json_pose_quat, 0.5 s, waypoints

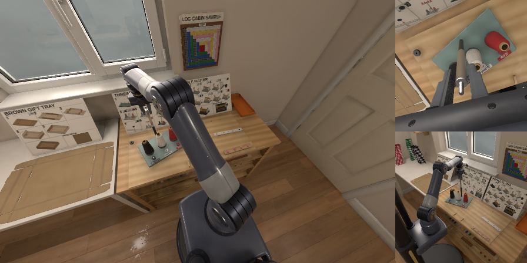R 622 232 1026, 0 0 -100, -9 -100 0, 24. Base. Camera 14 131 1533, 60 -19 -78, -31 -95 0
{"arm": {"position": [0.622, 0.232, 1.026], "rotation": [0.000, 0.999, -0.046, 0.002], "gripper": 0.024}, "base": [0.000, 0.000, 0.000]}

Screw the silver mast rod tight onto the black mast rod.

{"arm": {"position": [0.622, 0.233, 1.026], "rotation": [0.001, 0.996, -0.092, 0.001], "gripper": 0.007}, "base": [-0.001, 0.000, 0.000]}
